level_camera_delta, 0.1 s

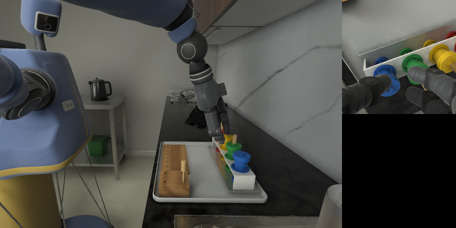R 154 194 505, 39 91 15, 30 -28 91, 20, tips 0 -22 177, 15 21 178, -15 20 178. Base. Camera 1219, 0 26 97, 100 -1 0

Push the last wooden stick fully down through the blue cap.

R456509470498498500500t500500500i500500500m500500500 B500500500
